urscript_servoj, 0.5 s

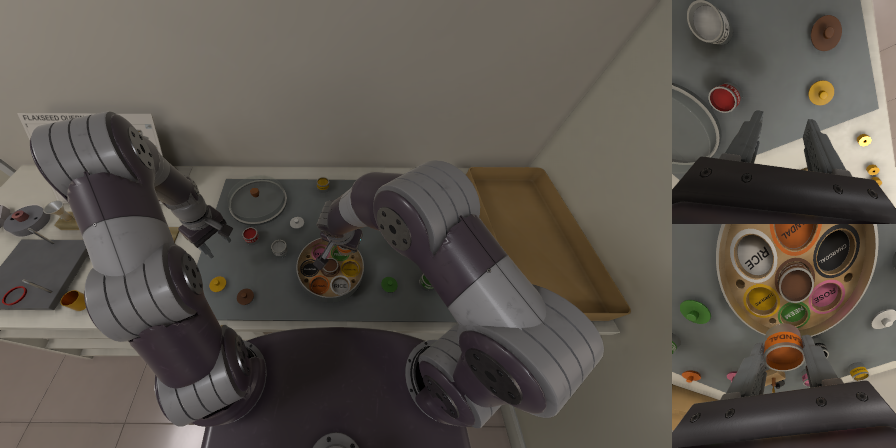R joints -34 3 57 88 -38 26 91, 404 -25 133, 30 -12 -95, 39 92 0, 46. L joints 24 29 14 109 0 28 30, 401 339 132, 0 0 -100, -80 59 0, 53. Torso joints 725. Base. Head 0 55. Camera 14 2 790, 57 0 -82, 0 -100 0
servoj([-0.6016, 0.0531, 0.9902, 1.5435, -0.6615, 0.4564, 1.5819]) # right
rq_move(129) # right
servoj([0.4144, 0.5125, 0.2411, 1.8959, 0.0062, 0.4909, 0.5153]) # left
rq_move(112) # left
set_torso([0.725])
set_base([0.000, 0.000, 0.0000])
set_head([-0.0003, 0.9595])

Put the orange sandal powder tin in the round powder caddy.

servoj([-0.9362, 0.0457, 1.0851, 1.5002, -0.6495, 0.5231, 1.9105]) # right
rq_move(156) # right
servoj([0.4122, 0.5126, 0.2432, 1.8941, 0.0013, 0.4887, 0.5271]) # left
set_base([0.000, 0.000, 0.0001])
